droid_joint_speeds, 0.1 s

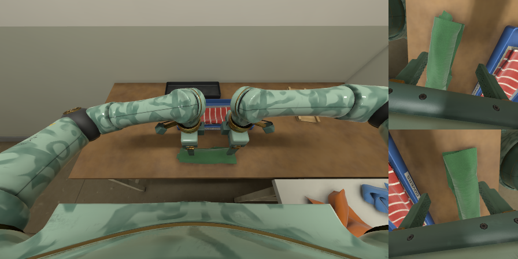R joints 85 40 -95 127 103 -101 29, 365 -128 105, 4 3 -100, -100 -1 -4, 84. L joints 67 16 -77 114 107 -128 47, 363 10 105, 4 -4 -100, 100 0 4, 84. Torso joints 324. Base. Head 0 58. Camera 140 0 545, 53 0 -85, 0 -100 0

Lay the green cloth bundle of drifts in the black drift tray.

[-0.22, -0.10, -0.07, -0.08, -0.20, 0.10, 0.01, 0.23, -0.24, -0.02, -0.03, -0.05, -0.20, 0.05, -0.08, 0.24, -0.006, 0.000, 0.000, 0.00, 0.00, 0.00]
